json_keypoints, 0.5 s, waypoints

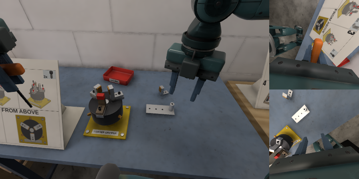R 346 -186 216, 0 -1 -100, -63 -77 0, 46. L 387 217 272, 0 -2 -100, 100 -3 0, 18. Base. Head -10 41. Camera 112 -14 456, 74 -13 -66, -17 -99 0
{"right": {"points": [345.8, -185.1, 336.4, 367.1, -160.7, 216.2, 325.3, -211.6, 216.5]}, "left": {"points": [386.6, 219.3, 392.0, 405.4, 216.8, 272.0, 367.9, 218.0, 272.0]}, "base": [0.0, 0.0, 0.000], "head": [-0.169, 0.722]}

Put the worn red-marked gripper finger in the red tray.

{"right": {"points": [345.5, -185.1, 336.3, 366.9, -160.8, 216.1, 325.2, -211.7, 216.4]}, "left": {"points": [386.4, 219.2, 392.2, 396.6, 217.1, 272.2, 376.3, 217.8, 272.2]}, "base": [23.3, 46.0, 0.277], "head": [-0.167, 0.721]}
